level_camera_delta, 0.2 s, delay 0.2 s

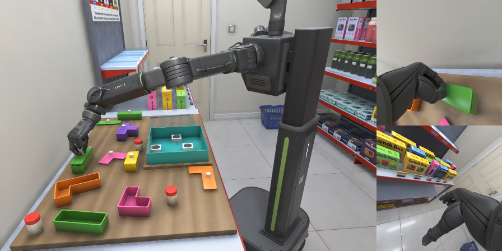R 352 248 1596, 0 100 0, -71 0 71, 81, tips 13 -10 103, 18 89 104, 3 90 105, -11 90 102, -24 88 86. L -391 417 741, -2 100 -6, 60 6 80, 6, tips 13 -27 104, 19 -44 105, 4 -47 105, -9 -36 47, -18 -35 43. Base. Camera 490, -1 40 92, 100 2 0

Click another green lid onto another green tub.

R501500501500500500500t500500500 L501511500500500500494t498486495i499506498m501510494r500500500l500500500 B500500500
